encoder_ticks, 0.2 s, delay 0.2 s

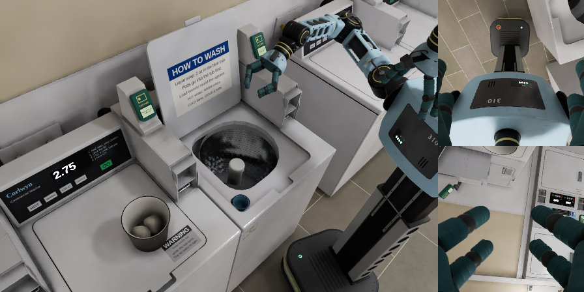R joints 50 100 -32 118 -71 45 75, 512 -338 1407, 76 38 -53, -53 84 -15, 36, tips 19 -26 130, 19 26 130, -19 26 130, -19 -26 130. L joints 162 4 -106 62 -20 115 -25, 284 -9 1602, 0 0 -100, 0 -100 0, 112, tips 19 66 131, 19 -66 131, -19 -66 131, -19 66 131. Torso joints 922. Camera 965 400 2127, -28 -58 -77, -93 36 7
2612,3180,1689,3386,1237,2564,2896,36,19,-26,130,19,26,130,-19,26,130,-19,-26,130,3894,2092,844,2755,1819,3357,1759,112,19,66,131,19,-66,131,-19,-66,131,-19,66,131,922

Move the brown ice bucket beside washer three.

2780,2708,1583,3215,684,2788,2831,46,19,-31,130,19,31,131,-19,31,131,-19,-31,131,3896,2095,844,2758,1820,3358,1760,112,19,66,131,19,-66,131,-19,-66,131,-19,66,131,921
